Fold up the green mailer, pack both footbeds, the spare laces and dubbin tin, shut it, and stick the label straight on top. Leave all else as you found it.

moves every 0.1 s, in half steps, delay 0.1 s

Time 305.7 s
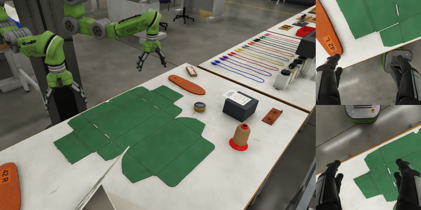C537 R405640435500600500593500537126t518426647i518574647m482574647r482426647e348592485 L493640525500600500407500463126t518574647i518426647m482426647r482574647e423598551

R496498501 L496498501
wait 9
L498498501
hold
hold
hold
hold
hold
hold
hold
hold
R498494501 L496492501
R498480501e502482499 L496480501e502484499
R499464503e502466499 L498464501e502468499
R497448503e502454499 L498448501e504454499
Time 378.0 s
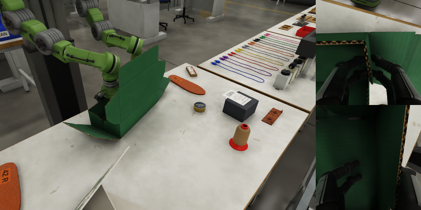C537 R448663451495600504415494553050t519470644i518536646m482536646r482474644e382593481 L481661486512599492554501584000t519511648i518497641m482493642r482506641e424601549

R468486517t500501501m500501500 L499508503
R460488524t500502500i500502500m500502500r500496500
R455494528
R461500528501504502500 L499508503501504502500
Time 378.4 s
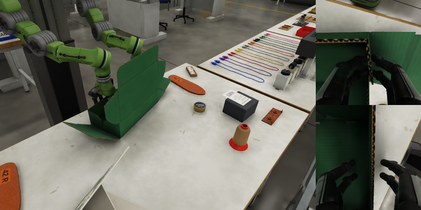C537 R442660454501600500413501549059t519462646i518537646m482537646r482464646e371596486 L482661486512599492554500584000t519512648i518497640m482493642r482506641e424601550

R471502527501510502500 L499508503501510502500
R480502528500514500500 L499508504500516500500
R483500531500518500500 L499508504500518500500
R483502536501520502500 L499510503501520502500
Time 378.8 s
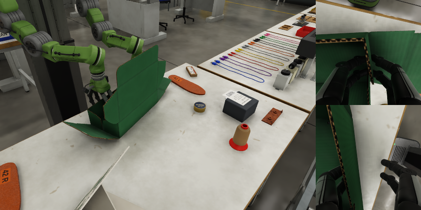C537 R436660459501600500416501554060t519462646i518538646m482537646r482462646e364598490 L482661486512599491558500581000t519512648i518497640m482493642r482506641e424601550

R483500537501520502500 L497510503501522502500
R484500533500518500500t500501501 L497508503500520500500
R486500528502516499500 L497508503500518500500
R490502520502512499500 L497510503501514502500
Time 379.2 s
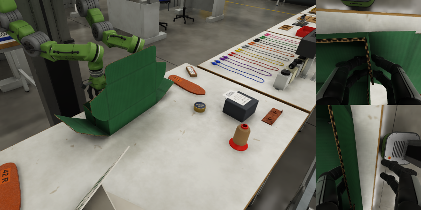C537 R432660466500600500424501565060t519462646i518538646m482537646r482462646e360600493 L482661486511599490569500572000t519512648i518498640m482493642r482506641e424602550

R498496511500508500500 L497510503501508502500
R513472494495504498500
R526442476491500492500
R524420471487500487500
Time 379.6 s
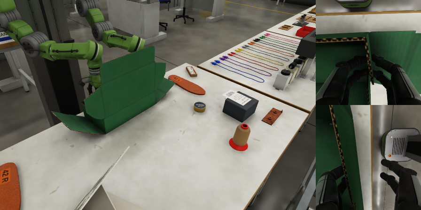C537 R432658468501600499429502570060t519462647i518538646m482537646r482462646e359600494 L482661486510599489573500568000t519512648i518498640m482493642r482506641e425602550

R512412473486502484500
R498420469489510485500
R487436462495518487500
R476456453503528490500
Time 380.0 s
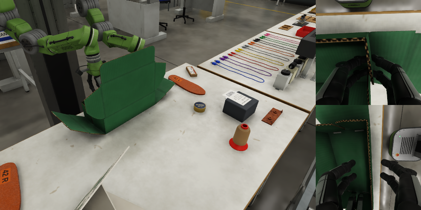C537 R436642462511599490431515571060t519462647i518538646m482537646r482462646e358597494 L482661486510599489573500568000t519512648i518498640m482493642r482506641e424602550

R468470450506532492500
R463478447508536493500
R464478445508536491500
R464478445509538490500
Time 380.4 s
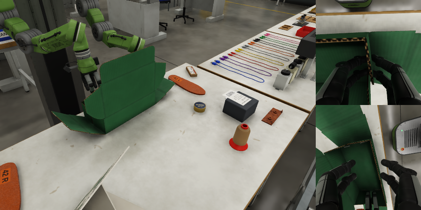C537 R430634452516598490449517585060t519462647i518538646m482537646r482462646e355596492 L482661486510599489573500568000t519512648i518498640m482493642r482506641e425602550

R464478445510538492500
R465476446510536492500
R465476446510536492500
R463480447510536492500
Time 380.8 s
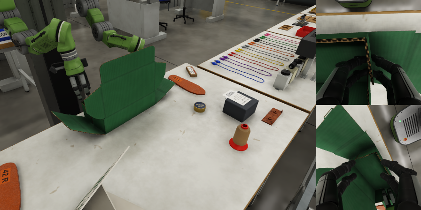C537 R423630440520598493474512596060t519462647i518538646m482537646r482462646e353596488 L482661486510599489573500568000t519512648i518498640m482493642r482506641e424602550

R464482445511536494500
R464488445511536494500
R464494445511536494500
R462502445513536494500
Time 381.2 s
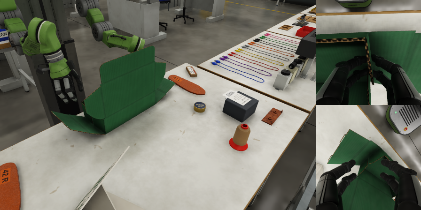C537 R416626429524597495500505600060t519462647i518538646m482537646r482462646e353595484 L482661486510599489573500568000t519512648i518498640m482493642r482506641e424602550

R464506443513536494500
R464510443513536494500
R464508443511536494500
R464508443513536494500
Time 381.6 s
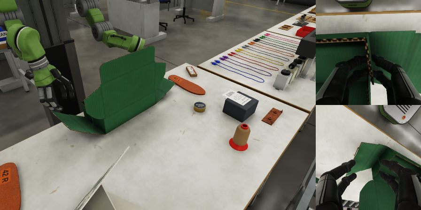C537 R409627417527596498526495597060t519462647i518538646m482537646r482462646e352596478 L482661486510599489573500568000t519512648i518498640m482493642r482506641e424602550

R464508443513536494500
R464510443513536494500
R464512445513536495500
R466520450514532497500
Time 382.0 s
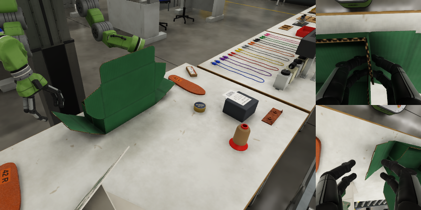C537 R402629405531595500549484586060t519462647i518538646m482537646r482462646e351596470 L482661486510599489573500568000t519512648i518498640m482493642r482506641e424602550

R474534460515526499500
R483560476515518507500
R494578489513508513500
R499558498508502510500
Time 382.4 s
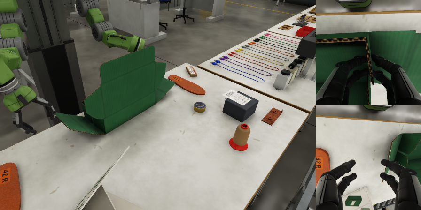C537 R396637396531595505564476573060t519462647i518538646m482537646r482462646e350595463 L482661486510599489573500568000t519512648i518498640m482493642r482506641e424602550

L499508504
hold
hold
hold
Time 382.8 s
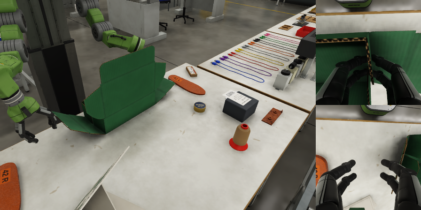C537 R396644395527596508566476571060t519462647i518538646m482537646r482462646e351596462 L482661486510599489573500568000t519512648i518498640m482493642r482506641e424602550

hold
R499498504
R498496507
R496494508
hold
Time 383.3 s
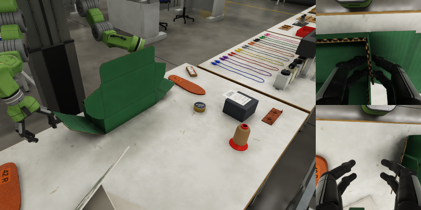C537 R396644396527596507566476571060t519462647i518538646m482537646r482462646e351596462 L482661486510599489573500568000t519512648i518498640m482493642r482506641e424602550

hold
hold
R529500511500496500500t500504499i500496500m500496500r500504500 L498508505496502495500
R556502523500494500500i500495500r500505500 L498508505490502491500
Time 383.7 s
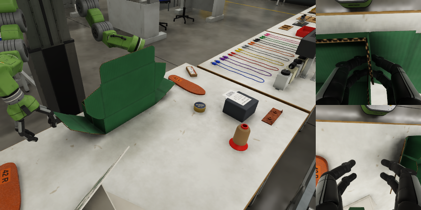C537 R395644396527596507566476571060t519462647i518538646m482537646r482462646e351596463 L482661486510599489573500568000t519512648i518498640m482493642r482506641e424602550

R563496538502494499500 L498508505
R554488547t500509498i500488498m500487498r500513498
R546476550503500497500t500520496i500474493m500473493r500527493
R544472548504500494500t500525493i500467489m500466488r500533489
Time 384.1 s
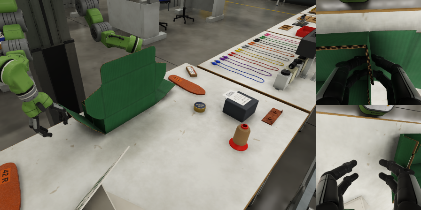C537 R406643403527596509563475573048t519468646i518532646m482532646r482468646e355597465 L482661486514598485573500568000t519512648i518498640m482493642r482507641e422603553

R543468545t500493502i500510503m500510502r500491502
R541470545503498497500i500525507
R541472545507498496500i500534508
R541476545506498494500i500523502
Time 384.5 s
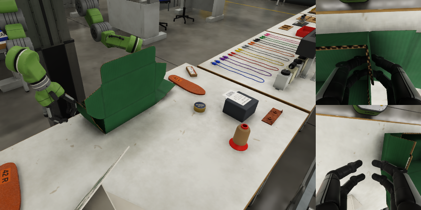C537 R415637412529595511562472573034t519474646i518523646m482523645r482477645e357597468 L482661486514598485573500568000t519512648i518498640m482493642r482507641e422603553

R540484543506498494500t500498500
R538492542505500496500i500507499m500501500
R534498537505500496500i500502499
R531504536505498496500i500498499
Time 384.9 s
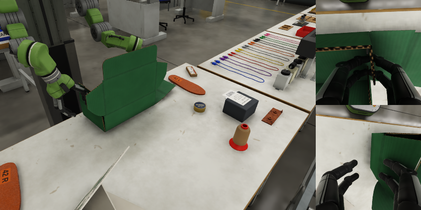C537 R423634421532593515561467572061t519467647i518544648m482533646r482468646e359597471 L482661486514598485573500568000t519512648i518498640m482493642r482507641e422603553

R528510533504498494500i500496499
R528514533i500497500
R528520533i500499500
R527524531i500503501
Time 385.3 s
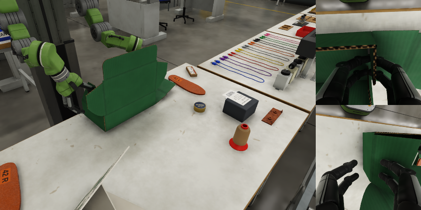C537 R429636427535592518559463572051t519467646i518534646m482533646r482467646e360599473 L482661486514598485574500568000t519513648i518499639m482493642r482507641e422603553

R520528523501500497500
R515530518503500497500i500505502
R507526515i500506502
R500522513497502503500
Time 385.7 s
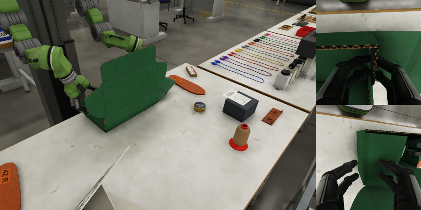C537 R434641432536591520558462572049t519467646i518532646m482533646r482467646e361601475 L482661486514598485573500568000t519513648i518499639m482493642r482507641e422603553

R499518509492502507500
R500516506487502511500i500502501
R504516505482504515500
R504518505479504518500i500500501
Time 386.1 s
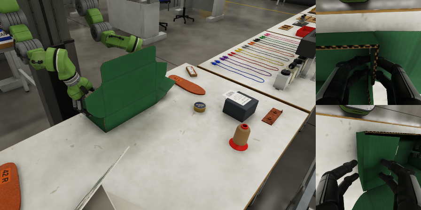C537 R434645433532593516561467572053t519467646i518536647m482533646r482467646e361602477 L482661486514598485573500568000t519513648i518499639m482493642r482507641e422604553

R506524504477504520500i500498500
R504528505477504520500i500497500
R504530505477504520500i500496499
R503530503479504520500i500496500
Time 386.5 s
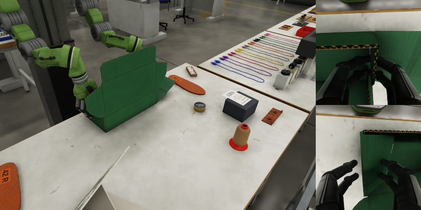C537 R435649434520598500566487574054t519467646i518537647m482533646r482467646e363603480 L482661486514598485573500568000t519513648i518499639m482493642r482507641e422603553

R503520501486502513500i500496500
Ri500496500
Ri500496500
hold
